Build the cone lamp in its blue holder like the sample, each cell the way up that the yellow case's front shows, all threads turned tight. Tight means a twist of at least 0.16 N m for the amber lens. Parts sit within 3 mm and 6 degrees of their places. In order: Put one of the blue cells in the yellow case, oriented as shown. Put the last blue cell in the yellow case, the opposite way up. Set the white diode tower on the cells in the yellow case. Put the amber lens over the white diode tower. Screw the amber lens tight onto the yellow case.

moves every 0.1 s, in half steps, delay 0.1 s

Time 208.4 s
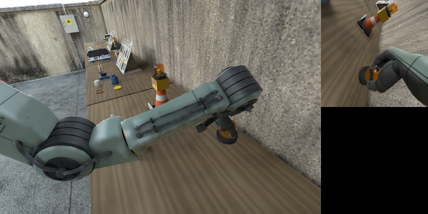C533 R552592353542590508480501598046t520522649i531587650m508588650r487551568e456555302

R440486543500472502500
R454486533500478502500
R471490522500486502500
R484494513500492502500
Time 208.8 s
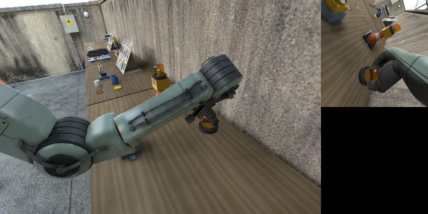C533 R538588363540590517460501592046t520522649i531587650m508588650r487551567e452557305

R493498505
hold
hold
R500494500500498500500
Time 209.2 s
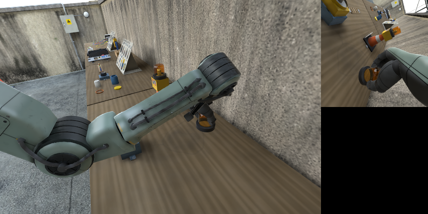C533 R536588364538591518457500590046t520522649i531587650m508588650r487551567e452557306

R500482500e500482500
R500468500e498466500
R500464500e498462500
R498472500e498470500
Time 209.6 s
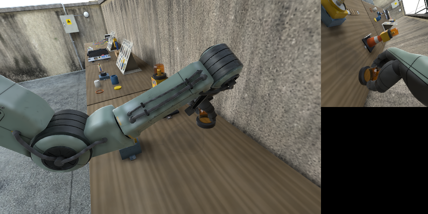C533 R536584364538591518456501590046t520522649i531587650m508588650r487551567e453553306

R500486500
hold
hold
hold
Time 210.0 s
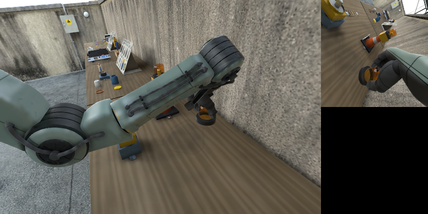C533 R536580364538591518456501590046t520522649i531587650m508588650r487551567e453549306

hold
hold
Rt502516497 B495500500
B485500500
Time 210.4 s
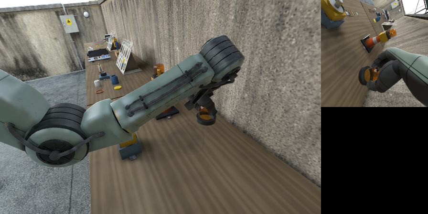C533 R536580364538591518456501590046t520522649i531587650m508588650r487551567e453549306

B473500500
B463500500
B455500500
B449500500
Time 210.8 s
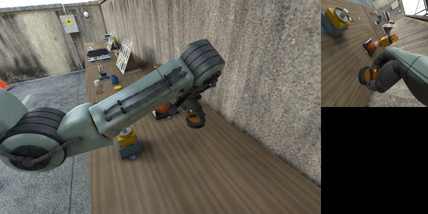C533 R523580361538591518456500590046t520521649i531587650m508587650r487551567e442549303

B446500500
R500500500 B445500500
B446500500
B450500500
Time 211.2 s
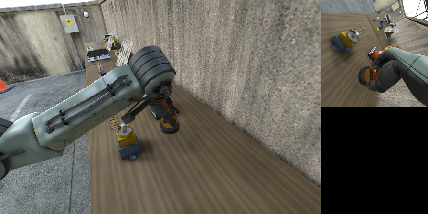C533 R500580355538591518456501590046t520521649i531587650m508587650r487551567e419549298

B456500501
B464500501
B474500500
B485500500
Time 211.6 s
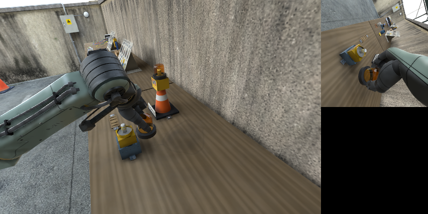C533 R482579351538590518456501590046t520521649i531587650m508587650r487551567e399549293

hold
hold
R497502507500496500500 B500500500
R484498513500492500500
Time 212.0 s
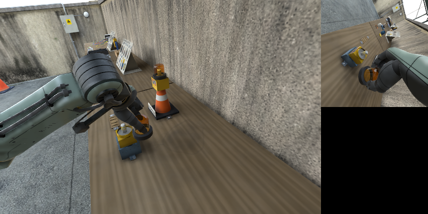C533 R479580351538591519455501589046t520521649i531587650m508587650r487551567e396549292

R467494521500484500500
R454492531500478500500
R447494540500472502500
R442498545500468502500
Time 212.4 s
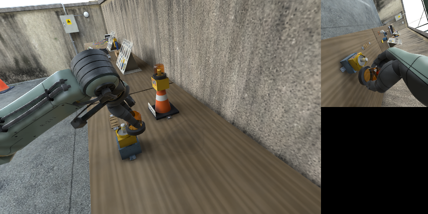C533 R472579356536590523446501584046t520521649i531587650m508587650r487551567e394550294

R444506543500470502500
R451516538500472502500
R469528523500482500500
R485536510500492500500
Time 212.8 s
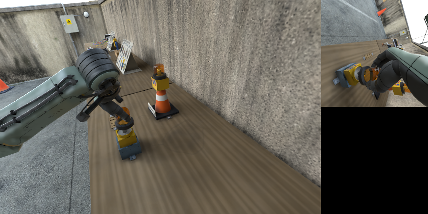C533 R460580365529591530428500569046t520521649i531587650m508587650r487551567e393550298

R496530503500496502500
R500518500t500517498
hold
R500502500
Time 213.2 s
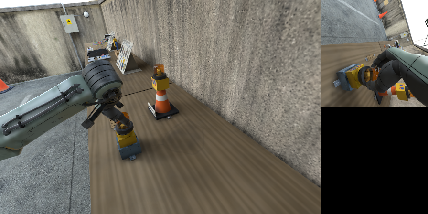C533 R458587367527591531425500566047t520521649i531587650m508587650r487551567e391550299

R500500500
hold
hold
R499500496500500498500
R497502494
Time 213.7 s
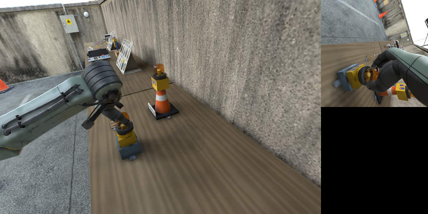C533 R458587367528591531425500566046t520521649i531587650m508587650r487551567e391550299

R495502495500500498500
R495502497499500496500
R498506498
R500508500
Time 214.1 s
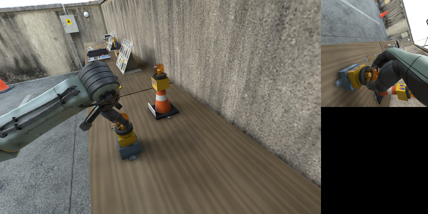C533 R458588366529590531425501566046t520521649i531587650m508587650r487551567e390551298

R500508500
R500506500
hold
R500502500
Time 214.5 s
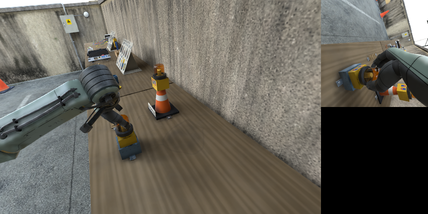C533 R457589366530590531425502566046t520521649i531587650m508587650r487551567e389552298

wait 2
R500504500t500509499i500496500m500496499
Rt500499500i500499500m500499500
Ri500501500m500501500
R500502500
R500498500t501500500i500501500m500501500
R500494500t500499500i500502500m500501500
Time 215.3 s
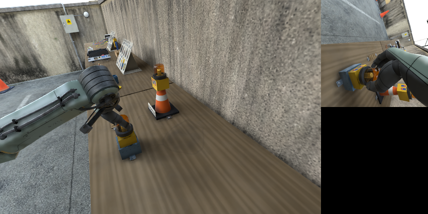C533 R457590366530590531425502566050t519519649i531588650m508588650r487551567e389552298

R502494502495494505500t500496500i500506500m500506500r500500501
R502496502487486508500t500493500i500509500m500509500r500498506
R503500504481480511500i500509500m500510500r500499506
R505502505478476513500i500506500r500499506
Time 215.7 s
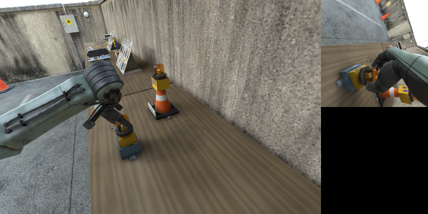C533 R457589366526592528422503562059t520515649i531593650m508594650r487551569e393549300

R505500507476474514500t500499500r500499506
R505498505476474514500r500499505
R503498506478478513500r500499504
R501498506481480511500
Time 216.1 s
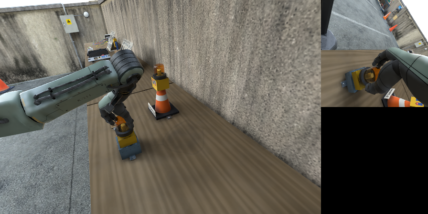C533 R458589366511598515411503545068t520512649i531599650m508600650r487549577e405536309

R503498504483482509500
R503498504485484508500
R500498502487488508500
R500500502492494503500
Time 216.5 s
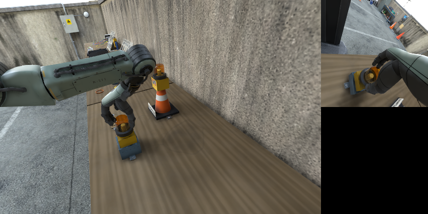C533 R458589367502600503405501531068t520512649i531599650m508600650r487549579e414522318

R500500502498498500500
hold
hold
R500500498t500501500i500498500m500497500
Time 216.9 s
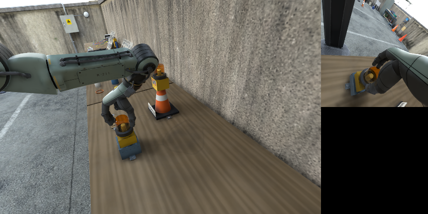C533 R458589367500600500404500528068t520512649i531599650m508600650r487549579e416516321

Rt500504500i500496500m500495500
hold
Rt500504499
R500498498500502500500t500501499i500498500m500498499
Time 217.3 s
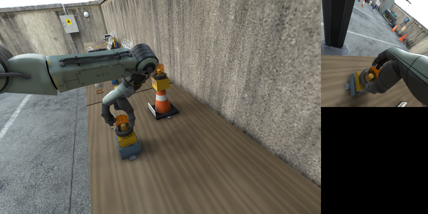C533 R458589367500600500404500528062t520515649i531596650m508596650r487549579e416517321

Rt500506499i500496500m500496499r500500498
R500500500500502500500t500501500i500499500m500500499r500500501
R500500502500504500500i500501500m500502500r500500501
hold
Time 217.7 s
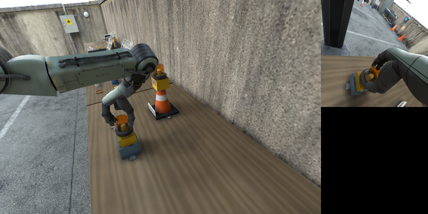C533 R458589367500600500404500529056t520518648i531593650m508593649r487549578e416518320

R500500500502502500500
R500500500502504500500
R500498498500504500500
hold
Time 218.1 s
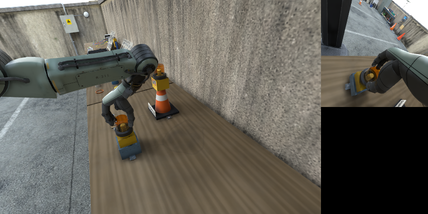C533 R458589367500600500405500532058t520517648i531595650m508595649r487549580e415519319

R500500500500502500500
hold
hold
R500500500500502500500t500502500i500498500m500499500
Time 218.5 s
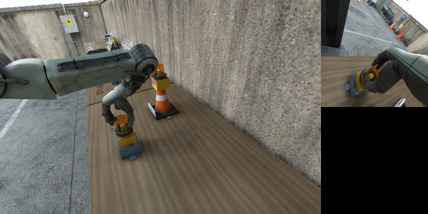C533 R458589367500600500406500534058t520517648i531595650m508596649r487549580e415520319

R500502502500504500500t500505500i500495500m500496500
hold
R500500500500502500500t499500500i500495500m500496500
Ri500495500m500496500
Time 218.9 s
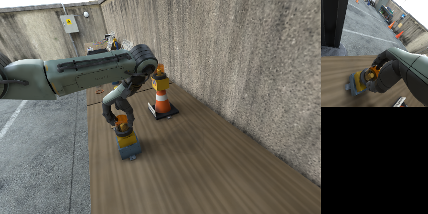C533 R458589367500600500406500535054t520519649i531592650m508593649r487549580e415520319

R498500500500502500500t500498500i500495500m500496500
R498500500500504500500i500501500m500496500
R500500500500508500500i500501500m500496500
R502498500500518500500m500496500
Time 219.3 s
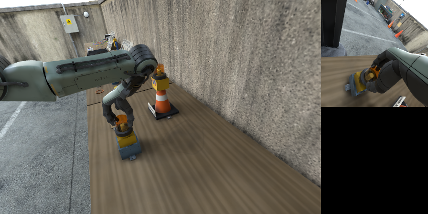C533 R458589367500600500407500537051t519518649i531587650m508588649r487549580e414521318

R500500500500532500500t500504500i500498500m500499500
R500502498500550500500t500510499i500495499m500498499r500500498
R500500498500564500500t501515498i499492498m500496498r500500496
R500500500502570500500t502516498m500494498
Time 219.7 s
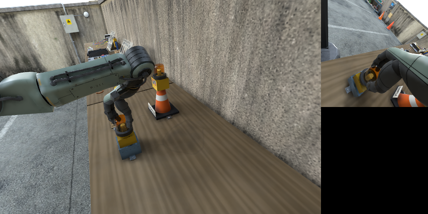C533 R458589367500600500419500559048t519519649i531587650m508586650r487549579e410530313

R500500500502574500500t503516498i499492499m500492498r500500496
R500500500500576500500r500500497
R498500500500576500500r500500497
R498502500502576500500r500501497
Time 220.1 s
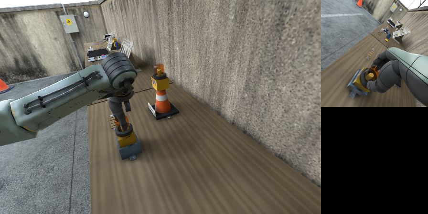C533 R458589367500600499464501593046t519521648i531586650m508586649r487549574e398544304

R500502500502576498500
R500502500500576498500r500501497
R498502500500576500500
R498502500500574500500r500501497
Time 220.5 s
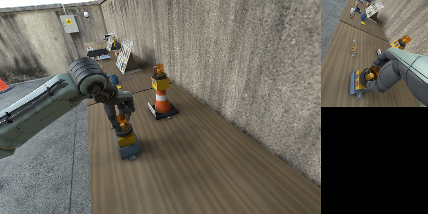C533 R458589367500600500522500598046t519521649i531586650m508585649r487550571e383555299

R500502502500570498500
R500502500500568498500
R498502500498566500500t503516498r500501499
R498502502498566500500
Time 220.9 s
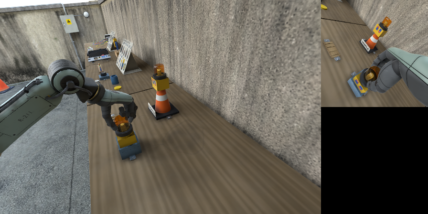C533 R459589367500600500565500576046t519521649i531586650m508586649r487551568e373559297

R498502502498566498500
R498502500498566498500
R498502500498568500500
R498502502498570500500
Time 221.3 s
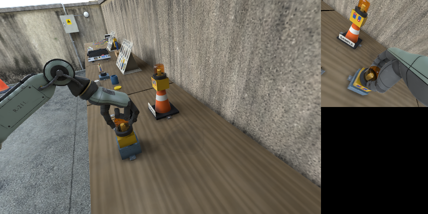C533 R459589367500600500594500535046t519521649i531586650m508586649r487551568e369560301

R500502502498570500500
R498502502498574500500
R498502502498576500500
R498502502498576500500
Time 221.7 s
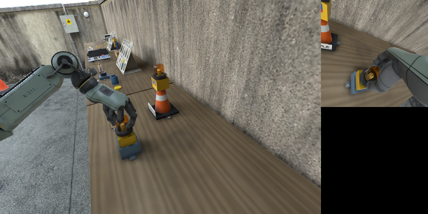C533 R459589367500600501598500481046t519521649i531587650m508586649r487552568e371556310

R498502502498576502500
R500502502498574502500
R500502502498564502500
R498502502498548502500
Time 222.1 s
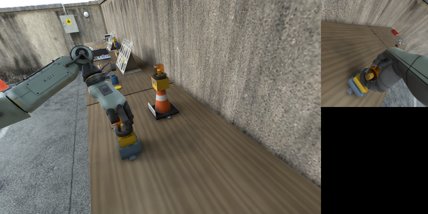C533 R458590366500600501566501425046t519521649i531587650m508586649r487552568e379547322

R498500502498530500500
R500500502498516500500
hold
R500502502500502502500
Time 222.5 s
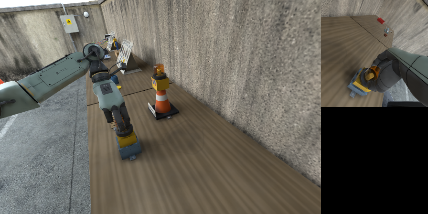C533 R458590366501600500544500410046t519521649i531587650m508586649r487552568e384541328

hold
hold
R500502502500498500500t502509499i499495499m500496499
R500500502500496500500t500502500i500499500m500499500
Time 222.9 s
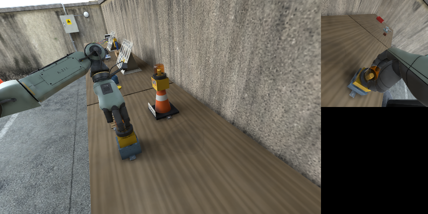C533 R458590366500600500544500410046t519521649i531587650m508586649r487552568e385541328

R500502502500496500500t500499500i500501500m500501500
R500502502500496500500
R500502502500494500500t500499500m500501500
R500500500500488500500t500499500i500501500
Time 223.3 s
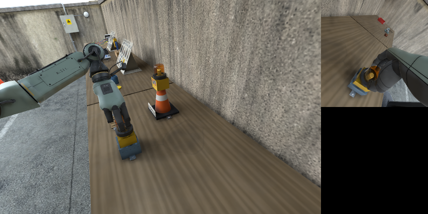C533 R458590367500600500546500411049t520520649i531589650m508588650r487552568e384542327

R500500500500476500500t500496500i500504500m500504500
R500500502500462500500t500495500i500508500m500508500r500498505
R500500500500446500500t500497500i500506500m500509500r500499506
R500500500500432500500t500500499i500503500m500504500r500499506
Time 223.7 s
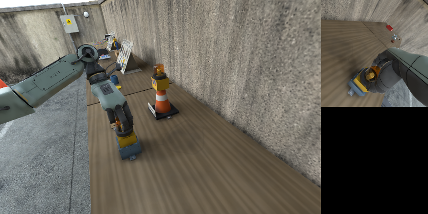C533 R458590367499600500566500425059t519516649i531594650m508594650r487550570e381546324

R500500498500426500500t500501500r500499506
R500500498500426498500t500501500m500498500r500499506
R500500500502426498500m500499500r500499505
R500500500502426500500
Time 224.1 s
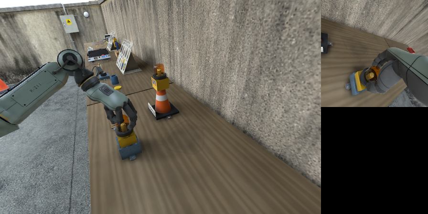C533 R458590367500600499596500472060t519517649i531596650m508596650r487549578e373555313

R500502500500426500500
R500502500502428500500
R500500500502432500500
R500500500502434500500
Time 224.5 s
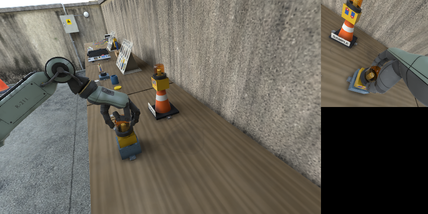C533 R458590367500600499596500528060t519517649i531596650m508595650r487549580e369559302

R500500500502436502500
R500500500500436502500
R500500500500434502500
R500502500502434502500
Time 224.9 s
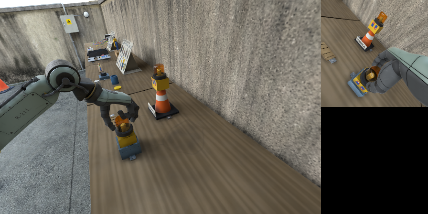C533 R458590367500600499570500571060t519517649i531596650m508595650r487549580e371560298

R502500500502432502500
R500500500500428502500
R500500500500426502500
R500500500500426502500
